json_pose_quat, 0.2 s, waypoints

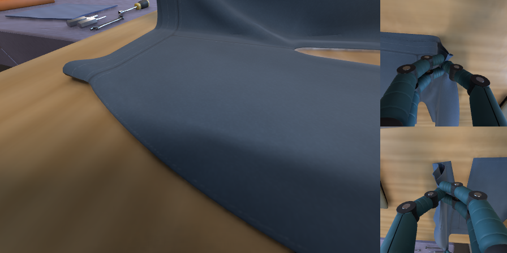R 462 -318 234, 8 -2 -100, -97 21 -8, 0, tips 0 -6 144, 12 1 145, -12 3 146. L 565 91 135, 8 -2 -100, 98 -20 8, 0, tips 0 7 146, 12 -7 147, -12 -6 147. Base. Head 5 49. Camera 169 7 92, 65 6 -76, 9 -100 0
{"right": {"position": [0.462, -0.318, 0.234], "rotation": [0.024, -0.629, 0.777, -0.035], "gripper": 0.000, "thumb": [0.000, -0.006, 0.144], "index": [0.012, 0.001, 0.145], "middle": [-0.012, 0.003, 0.146]}, "left": {"position": [0.565, 0.091, 0.135], "rotation": [0.034, 0.774, 0.631, 0.023], "gripper": 0.000, "thumb": [0.000, 0.007, 0.146], "index": [0.012, -0.007, 0.147], "middle": [-0.012, -0.006, 0.147]}, "base": [0.000, 0.000, 0.000], "head": [0.091, 0.861]}

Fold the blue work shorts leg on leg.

{"right": {"thumb": [0.000, 0.017, 0.130], "index": [0.012, -0.015, 0.136], "middle": [-0.012, -0.015, 0.136]}, "left": {"thumb": [0.000, -0.020, 0.130], "index": [0.012, 0.014, 0.137], "middle": [-0.012, 0.014, 0.137]}, "base": [-0.002, 0.000, 0.000]}
